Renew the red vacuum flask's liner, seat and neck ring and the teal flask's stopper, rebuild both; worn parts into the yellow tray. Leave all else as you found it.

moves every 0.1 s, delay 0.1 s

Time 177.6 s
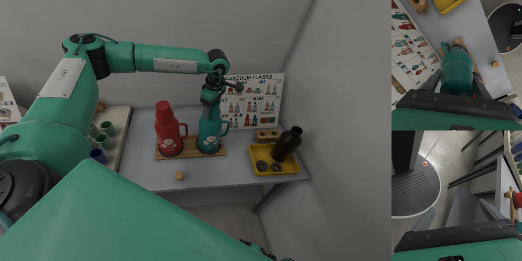C550 R535690262433568529456432558110e551644155 L523624378500600500449500414076e432557361 E527550

L500498498501444501500
L500498498501443501500e502498500
L500498499500444500500
L500498499500444500500
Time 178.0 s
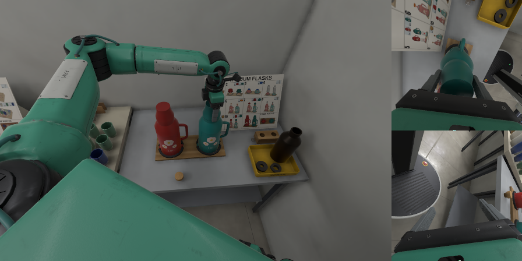C550 R535691262433568529456432558110e551644155 L523625378500600500528500404076e432557361 E527550

L500498499501444501500
L500498498501444501500e501497500
Re500499501 L500498498501444500500
L500498499501444500500
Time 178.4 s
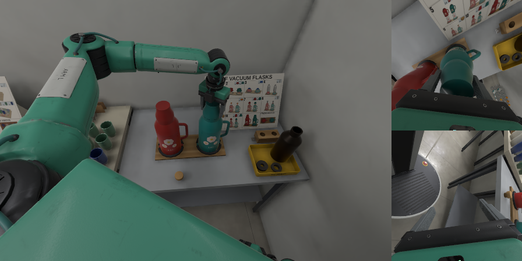C550 R535690262433568529456432558110e551644155 L523624378500600500589500454076e432555361 E527550

L500498499500444501500
L500498499500444501500
L500498499500444501500
L500498498500446501500
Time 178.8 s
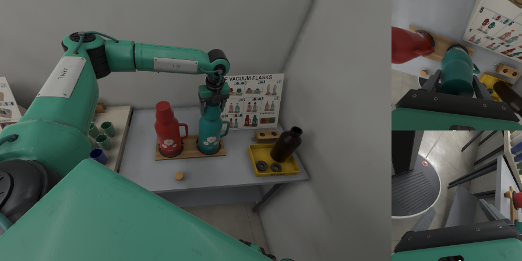C550 R535690262433568529456432558110e551644155 L523624378500600500594500533076e432556361 E527550

L500498498500449501500
L500498498500461501500
L500498499500474500500
L500499499500486500500
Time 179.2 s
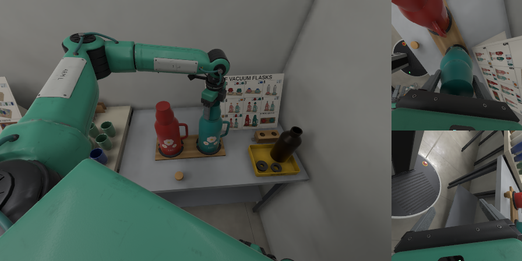C550 R535690262433568529456432558110e551644155 L523624378500600500555500584076e432556361 E527550

L500499498500495501511
hold
L500499499500500500500
hold
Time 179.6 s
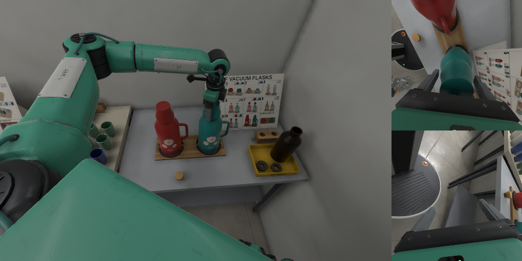C550 R535690262433568529456432558110e551644155 L523624378500600500540500592087e433556361 E527550

L499499499500502500500
L500499498500513500500e501495500
L500499498500526500500
L501498499500540500500
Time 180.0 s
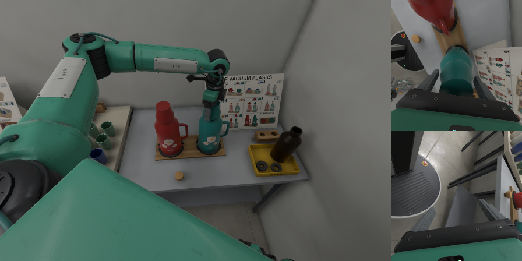C550 R535690262433568529456432558110e551644155 L522624378500600500546500589087e432555361 E527550

L500499499500550500500
L500499499500554500500
L500499499500555500500
L500499499500555500500
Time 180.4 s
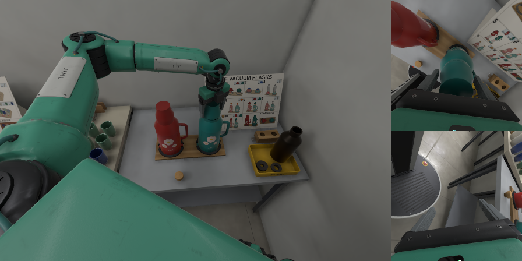C550 R535690262433568529456432558110e551644155 L522624378500600500591500541087e432556361 E527550

L500499499500551500500e500500500
L500499499499539500500
L500499499500526500500
L500499499500514500500
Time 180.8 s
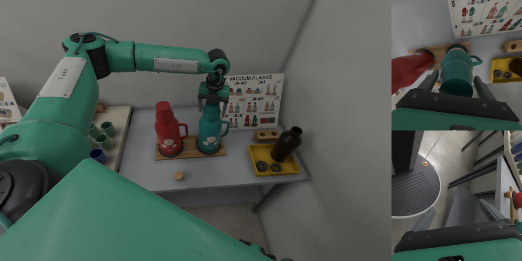C550 R535690262433568529456432558110e551644155 L523624378500600500596500472087e432556361 E527550

L500499498500505500460
L500499498500500500460
L500499499500499500460
L500499499500500500490
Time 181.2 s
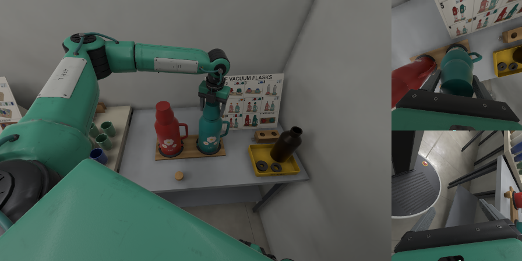C550 R535690262433568529456432558110e551644155 L523624378500600500592500460076e432556361 E527550

L500499499500498500490
L500499498500487500490
L500499499500474500500
L500499499501460500500e501496500
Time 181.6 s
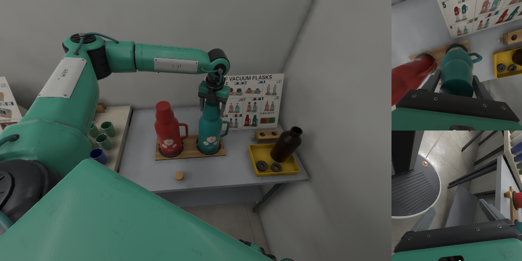C550 R535690262433568529456432558110e551644155 L522624378500600500595500467076e432556361 E527550

L500499499501450500500
L501499499501445500500
L501498499501444500500
L501498499501446500500
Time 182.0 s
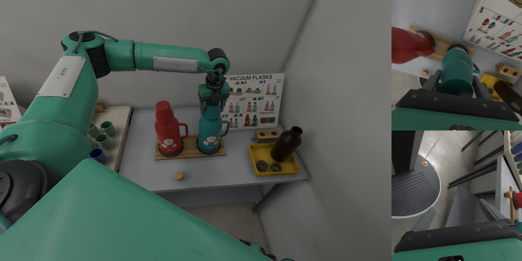C550 R535690262433568529456432558110e551644155 L522624378500600500597500523076e432555361 E527550

L500497499501451500500
L500496499501460500500e501495500
L500495498500473500500
L501496498500486500500
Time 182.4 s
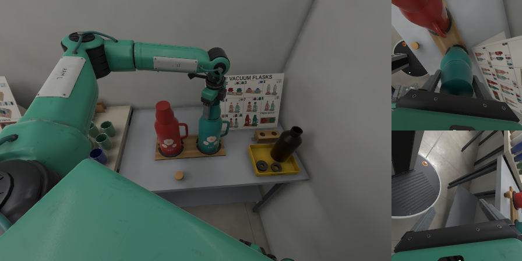C550 R535690262433568529456432558110e551644155 L522623378500600500551500586076e432555361 E527550

hold
L500499499
hold
L500497499
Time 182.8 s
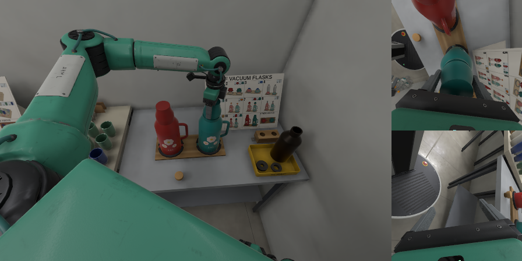C550 R535690262433568529456432558110e551644155 L523622378500600500539500592076e432554361 E527550

L500487499
L500474499
L500464498
L500461497
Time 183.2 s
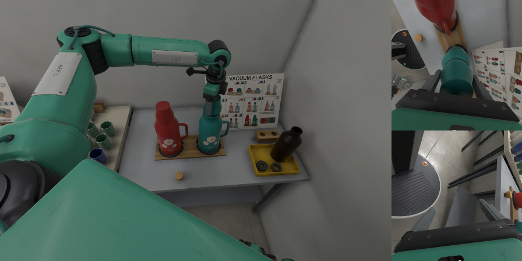C550 R535690262433568529456432558110e551644155 L522617378500600500540500592076e432552361 E527550

L497467490500502500500
L494477481500505500500
L489490467500510500500
L485500455500514501500
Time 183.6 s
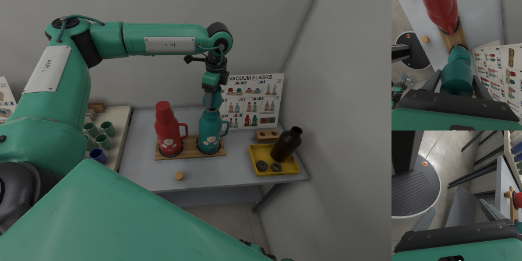C550 R535690262433568529456432558110e551644155 L521604373500600500544499590076e429547360 E527550

L483510450499517501500e483502496
L484519453499517500500
L487533459499518500500
L489546465499519500500
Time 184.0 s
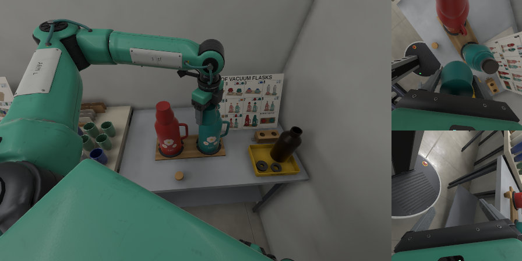C550 R535690262433568529456432558110e551644156 L514610354500600501564499577076e422548359 E527550

L491554473499520500500
L493559479500520500500e502525502
L495561484500520500500
L496561487500520500500
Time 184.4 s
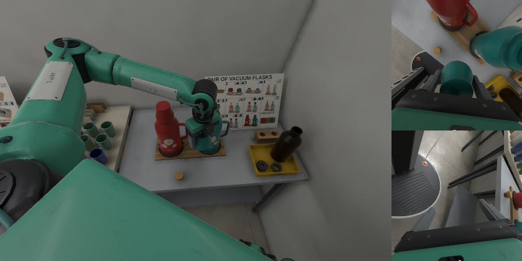C550 R536690262433568529456432558110e551643155 L511633343500600500583500555076e421558359 E527550

L497562490500520500500
L497563493501520499500e510527500
L498561495501520499500
L499560496500519500500
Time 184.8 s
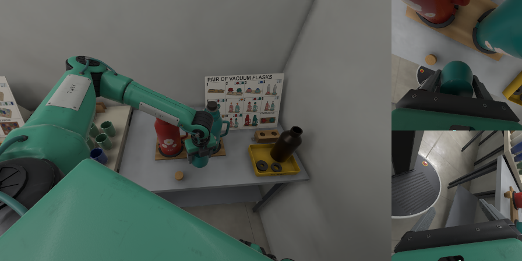C550 R535690262433568529456432558110e551644155 L509660340500600500596500528076e425570359 E527550

L499553497500514500500
L500543499500509499500e511521498
L500529499501504499500
L500518499
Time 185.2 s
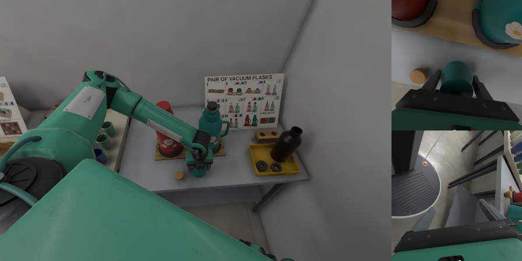C550 R535690262433568529456432558110e551644155 L509681340500600499599500510076e430581358 E527550

L499508499500500500500
L500502499
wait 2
L500500499
L500500499500500500518
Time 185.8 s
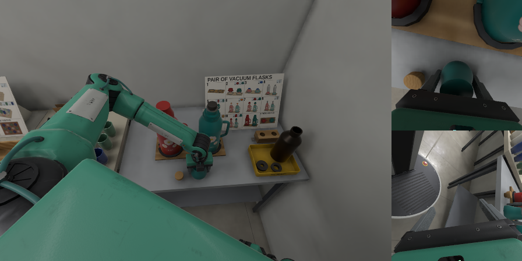C550 R536690262433568529456432558110e551644156 L509684340500600500600500510076e431583358 E527550

hold
L500499499
hold
L500496499
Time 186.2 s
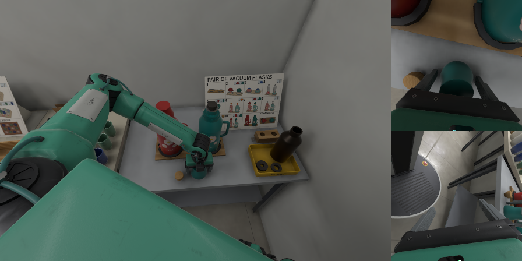C550 R535690262433568529456432558110e551644156 L509684339500600500600500510094e431584358 E527550

L500485499
L500471500
L500459500e493477503
L501454499e493472504
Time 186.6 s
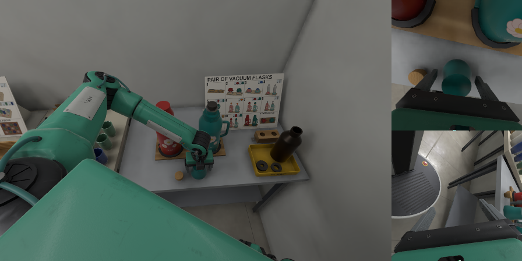C550 R535690262433568529456432558110e551644155 L509679340500600500600500510094e429581358 E527550

L502445504500503500500
L504439509500506500462
L507437517500509501500
L510438525500511501500e497465502
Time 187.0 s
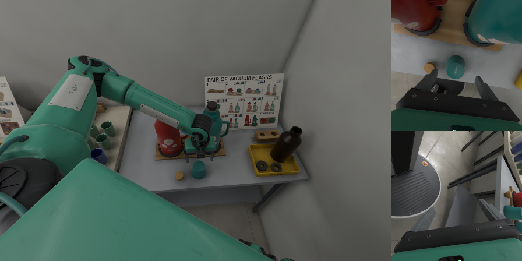C550 R535690262433568529456432558110e551644156 L510657342500600500600500506088e425568359 E527550

Re500501502 L512441532499511500500e501467501
L514444537499511500500
L515448541500511500500
L515451543500510500500
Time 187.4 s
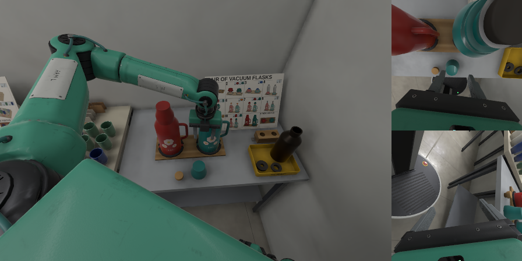C550 R535690262433568529456432558110e551644156 L514632355500600500599500490056e424555360 E527550

L515454542500510500500
L514459539500509500500
L511470530501506500500
L507481520
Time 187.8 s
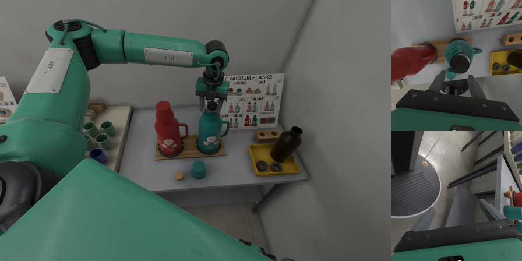C550 R535690262433568529456432558110e551644155 L520615370500600499597500477056e429548360 E527550

L503491509
L501496502500500500500
hold
hold
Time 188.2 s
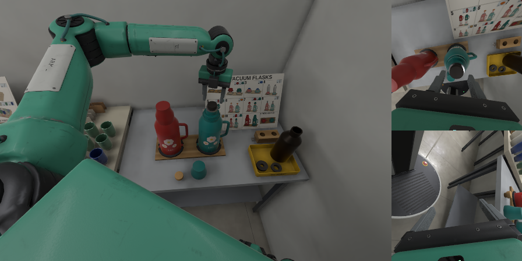C550 R535690262433568529456432558110e551644155 L522608378500600500596500473056e432546360 E527550

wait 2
L500508499e503502501
L500517500e503503501
L500519500e502506501
L500514499
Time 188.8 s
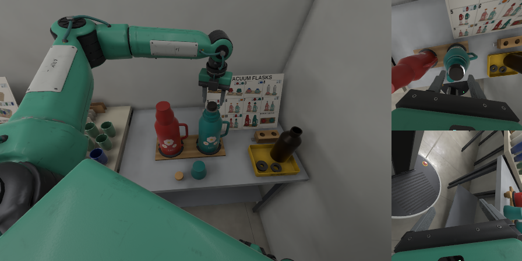C550 R535691262433568529456432558110e551644155 L523612378500600500596500473056e432547361 E527550

L499507499
L499502498501500500460
L500499498501500500460
L500499499500500500460
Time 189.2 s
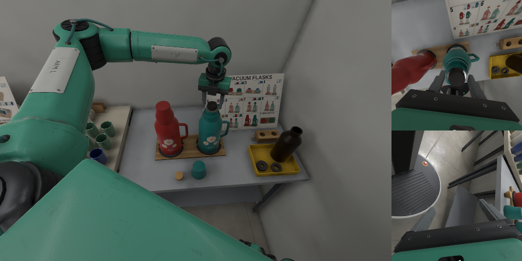C550 R535690262433568529456432558110e551644155 L522616378500600500596500473047e432548361 E527550

L500499499500500500490
L500497499500500500490
L500487499500500500490
L502477499
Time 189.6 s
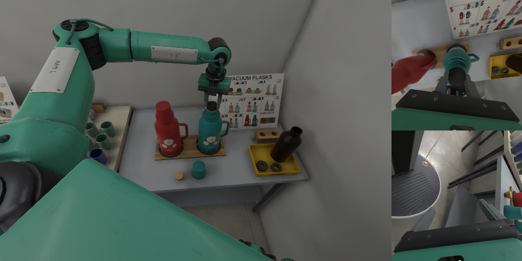C550 R535690262433568529456432558110e551644155 L522615378500600500596500473038e432548361 E527550

L508476497
L517483494500502500500
L531495491500504501500
L544505487500507501500
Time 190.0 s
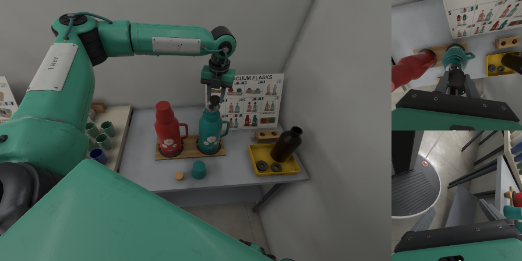C550 R536690262433568529456432558110e551644155 L526607377500600500596500472038e435545361 E527550

L554515485500509500500
L558521484501509499500
L558524484501509499500
L556527484501510499500e557513495
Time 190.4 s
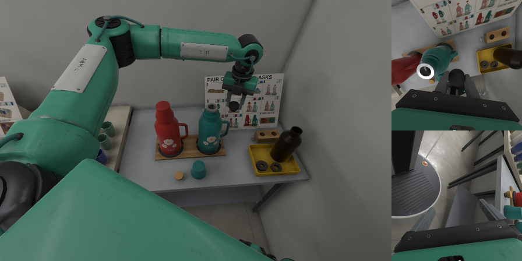C550 R535690262433568529456432558110e550644155 L543612373499600499593501463038e455548363 E527550

L553533484500510499500
L549539486500510500500
L543546488500510500500
L537551490501510499500
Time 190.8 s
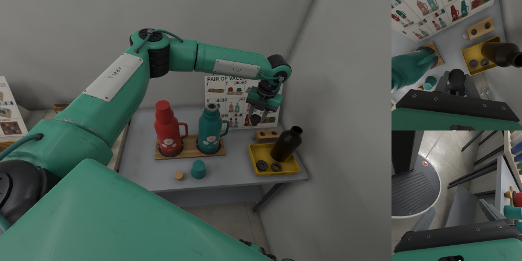C550 R535690262433568529456432558110e550644155 L569626366499600499586501449038e478555360 E527550

L529556491501510499500
L522559493501510499500
L514556496501509499500
L507553498500508499500
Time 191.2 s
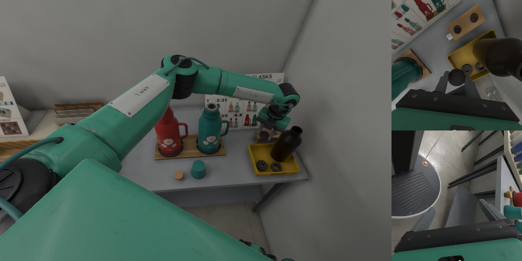C550 R535690262433568529456432558110e550644155 L581646363499600500579501438038e493569353 E527550

L502540499
L499527500501502499500
L499513500
hold
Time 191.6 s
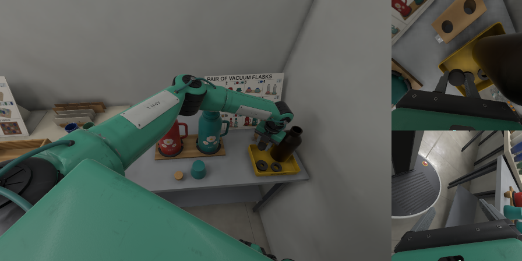C550 R535690262433568529456432558110e550644155 L584666362500600500573500431038e498580349 E527550

hold
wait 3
L498499500
L497499500
L498499500
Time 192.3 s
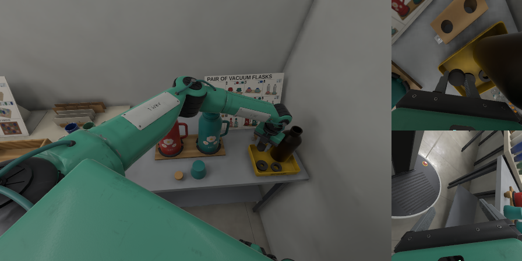C550 R535690262433568529456432558110e550644155 L584668362500600500573500431038e498580349 E527550

hold
hold
L499507499
L499516498
